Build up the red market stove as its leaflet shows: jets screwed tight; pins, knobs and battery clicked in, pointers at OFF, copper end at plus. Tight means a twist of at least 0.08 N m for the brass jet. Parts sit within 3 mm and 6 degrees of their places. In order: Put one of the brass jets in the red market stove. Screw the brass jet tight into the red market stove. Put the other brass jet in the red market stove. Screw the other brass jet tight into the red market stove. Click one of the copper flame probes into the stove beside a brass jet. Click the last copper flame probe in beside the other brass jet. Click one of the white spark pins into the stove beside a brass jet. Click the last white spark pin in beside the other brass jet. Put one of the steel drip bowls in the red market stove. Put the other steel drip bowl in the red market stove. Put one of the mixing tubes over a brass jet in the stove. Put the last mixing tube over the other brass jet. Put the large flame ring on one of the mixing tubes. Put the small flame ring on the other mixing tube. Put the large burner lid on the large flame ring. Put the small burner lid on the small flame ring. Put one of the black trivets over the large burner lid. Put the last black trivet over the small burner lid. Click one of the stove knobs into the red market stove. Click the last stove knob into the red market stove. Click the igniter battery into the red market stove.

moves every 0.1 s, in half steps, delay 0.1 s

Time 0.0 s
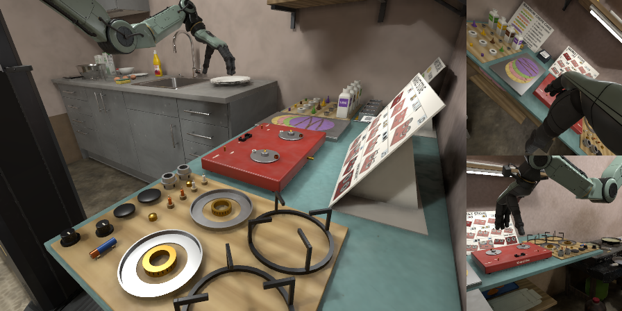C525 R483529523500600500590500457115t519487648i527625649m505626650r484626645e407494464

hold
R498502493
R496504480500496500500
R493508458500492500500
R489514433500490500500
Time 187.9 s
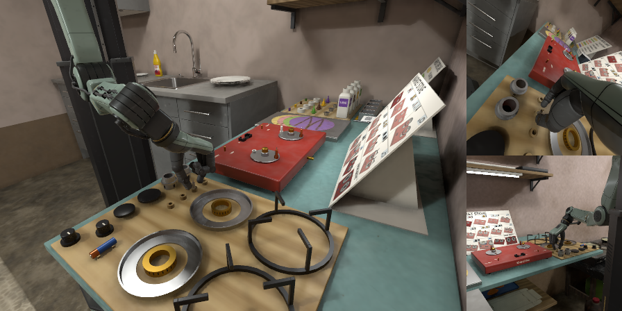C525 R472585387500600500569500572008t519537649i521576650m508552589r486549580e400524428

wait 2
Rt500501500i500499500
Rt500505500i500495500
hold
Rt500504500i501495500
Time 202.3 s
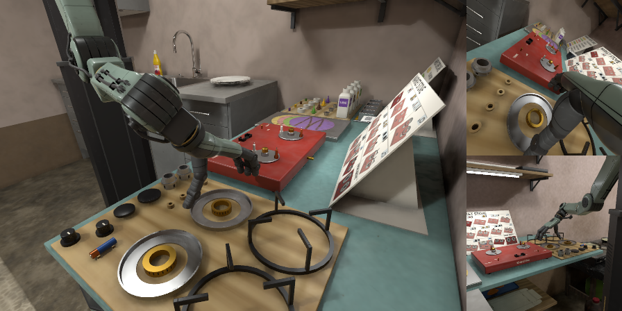C525 R490578367503600503569496572115t520471637i527641638m505643637r484647632e418508405

hold
R500500500t500493496i500505498m500503499
Rt499495497i500504498
Rm500502499
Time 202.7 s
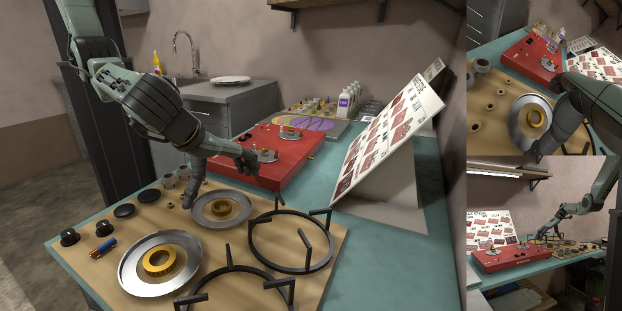C525 R490578367502600502569497572115t520467636i527643637m505645637r484647632e418508406

hold
hold
R500508500
R500520500499500502500
R501538498
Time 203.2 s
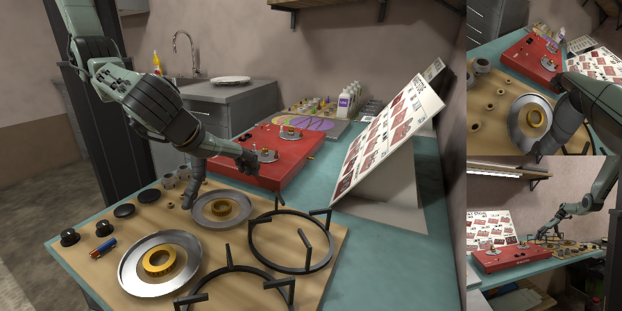C525 R490578367502600502569497572115t518467636i527645636m505646636r484647632e418508405

R503550499
R503546499
R500532500
R500520500
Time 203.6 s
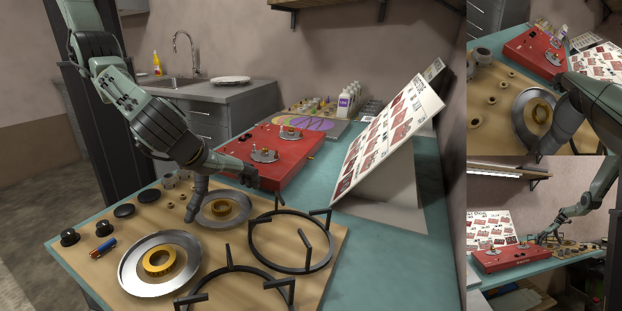C525 R491588366501600502569497572115t518467636i527645636m505646636r484647632e421505403

R500510500
R500504500
hold
hold
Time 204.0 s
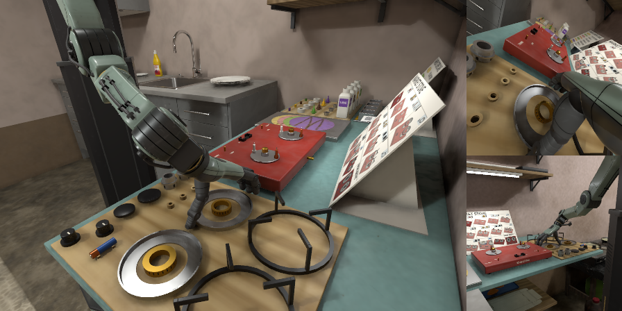C525 R491591366501600502569497572115t518467636i527645636m505646636r484647632e422504402

Rt501501501i500499501m500500501r500498501
Rt501505503i500496504m500496504r500494504
Rt501509505i500492506m500492506r500491507
Rt501511506i500490507m500490507r500489508
Rt500506504i500489507m500489507r500489507
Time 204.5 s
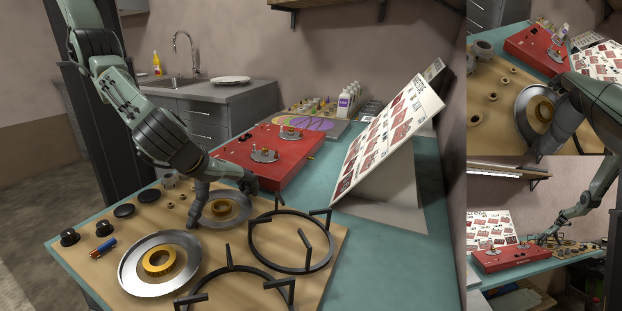C525 R491591366502600502569497572115t519471638i527641639m505642640r484642636e422504402

Rt500495497i500499500m500489507r500489507
Rt500498498i500497501m500500499r500498501
Rt500505502i500496501m500500498
Rt500512505i500492503m500497498
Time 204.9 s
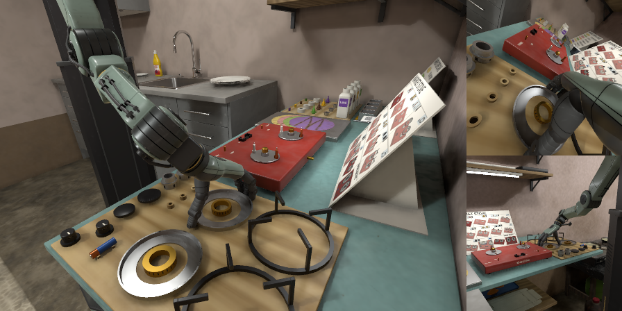C525 R491590367502600502569497572115t519470638i527636642m505636645r484630644e422504402

hold
Rt500512504i500487505m500492503r500498501
Rm500491503r500496502
hold
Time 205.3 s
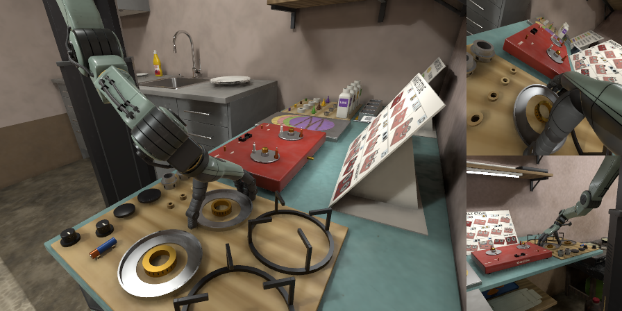C525 R491591366502600502569498572115t520475641i527637642m505636643r484631642e422504402

Rt499511503i500486505
R499500502
R499494502
R499484502
R500474500t497510502
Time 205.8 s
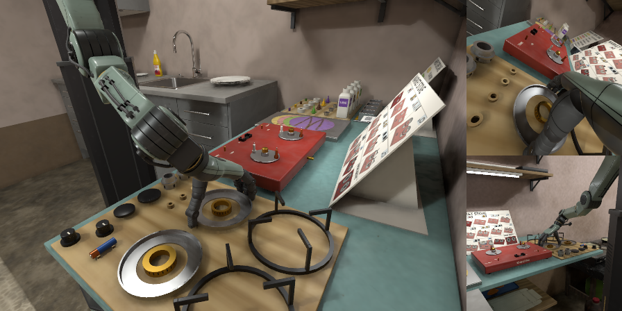C525 R491590367502600502569497572115t521475641i527636643m505636644r484630643e421505402

R501474498
R500478500
R500488500
R500496500
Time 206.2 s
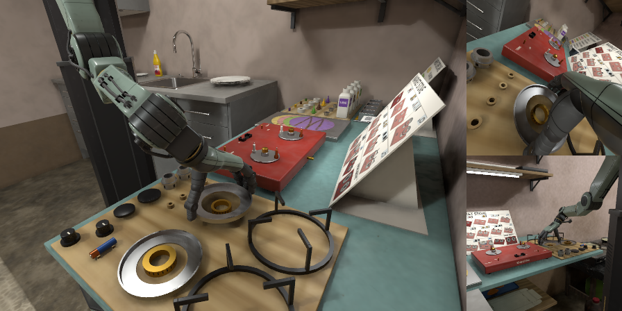C525 R491586366502600502569498572115t521476641i527637643m505636644r484630643e420507404

Rt497508502m501490502
hold
hold
R502492505500502500500
R508484513
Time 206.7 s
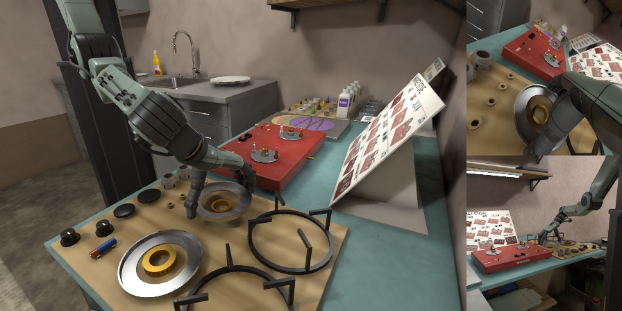C525 R491584366502600502569497572115t520476641i528637643m506636644r484630643e420507404

R516472527500504500500
R525460538500508500500t496507502i499485505m500490503r501498501
R534454554500510500500
R544452570500512500500
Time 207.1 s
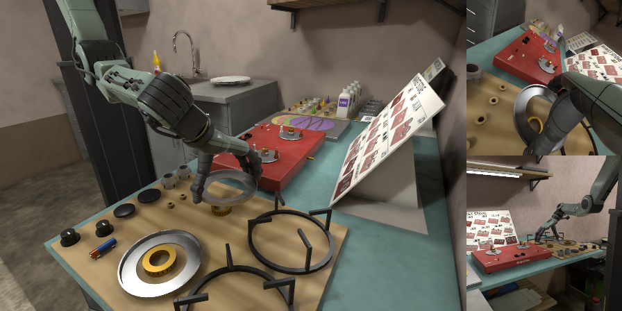C525 R495577373502600502573498569115t520475640i528636643m506636644r484630644e419510409

R549456578502514501500r501497501
R553460579503516499500
R553464581501516498500
R553468581501514498500
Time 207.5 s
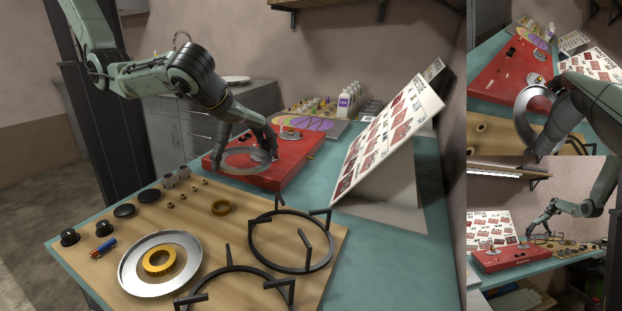C525 R506568390502600502580498560115t519475640i528636643m506635645r484630644e418516420

R554476584503514499500
R555484586503516499500
R555492586501516498500
R555494586501516498500
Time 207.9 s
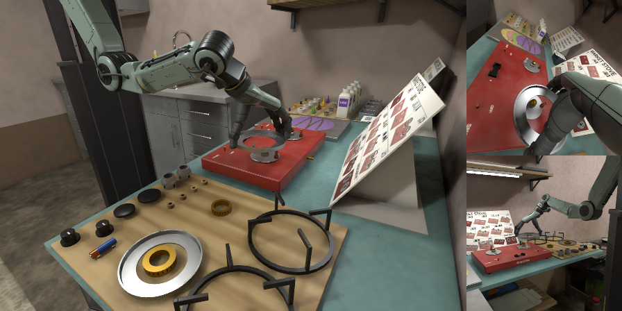C525 R519563409502600502587497550115t519475640i528636643m506635645r484630644e420518429

R555498586501516498500
R555498586501516498500t499507502
R557498587501516498500
R557498587501516498500
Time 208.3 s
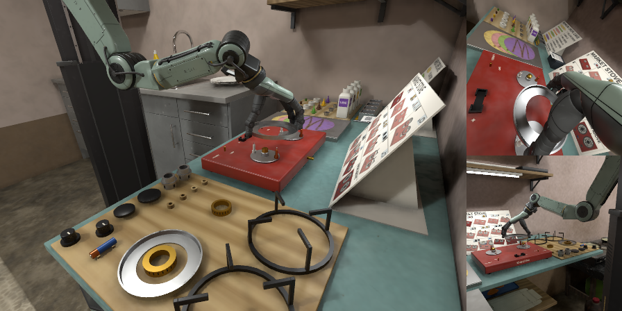C525 R531563428502600502592497539115t519475640i528636643m506635645r484630644e423518438

R555498586501516498500
R556498585501516498500
R551498579499514497500
R546500571499512497500
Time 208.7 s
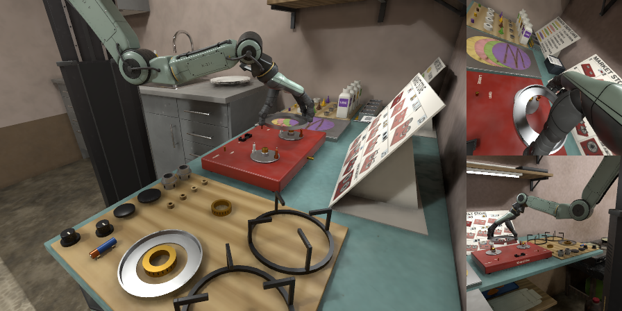C525 R543563447502600502596497527115t520475640i528636643m506635645r484630644e429516445

R535512552501510498500
R523526533501506498500
R509528516501504498500
R501524503
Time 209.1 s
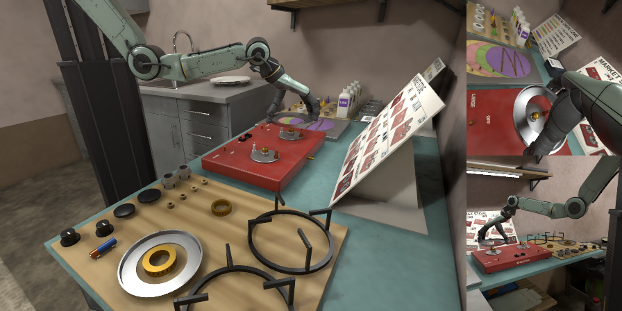C525 R550566457503600502598497521115t520475640i528636643m506635645r484630644e434514450

R499514497
hold
hold
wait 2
R501504498498500499500
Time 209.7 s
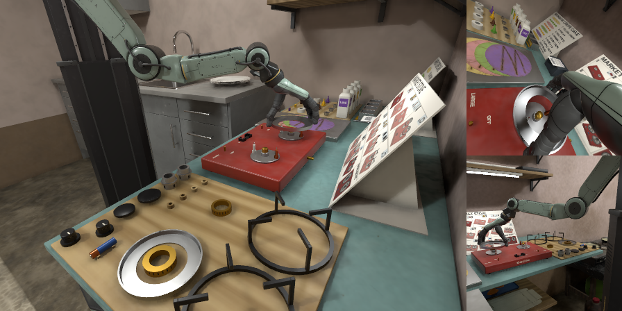C525 R550569457504600502598496520115t520475640i528636643m506635645r484630644e434514451

R501512498
R501522498
R500530500
R500526500
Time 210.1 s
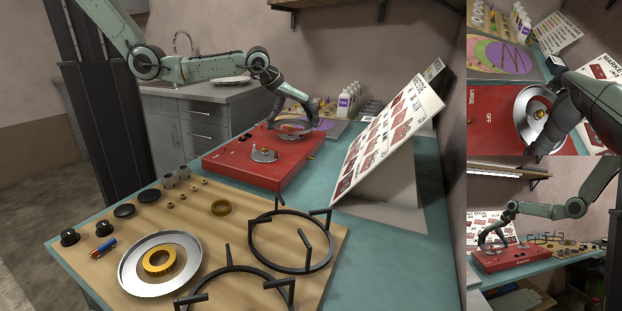C525 R551572457504600501598496520115t520475640i528636643m506635645r484630644e434514451

R500518500
R500512500i499485505m499490502
R498512499
R500512500
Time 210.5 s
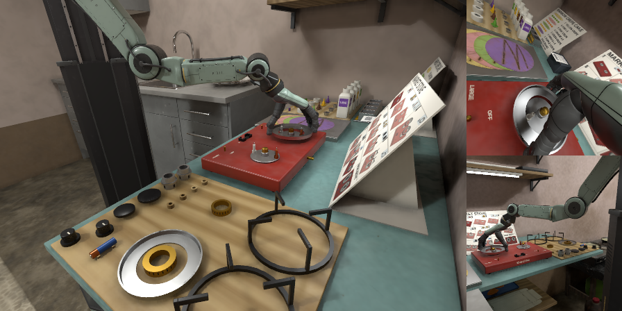C525 R551577457504600501598496520115t520475640i527636643m505635645r484630644e434513451

R500514500
R500512500
R500510500
hold
